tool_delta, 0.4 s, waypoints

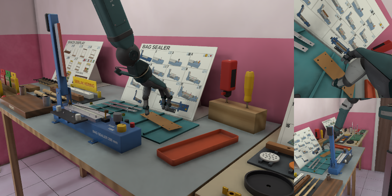R 31 283 883, 4 100 -3, 80 -2 59, 68, tips 15 6 124, 24 88 125, 7 88 125. Base. Camera 1138, 0 26 96, 100 1 0

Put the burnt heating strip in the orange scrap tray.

R502498495500500500500t500499500m500500500 B500500500
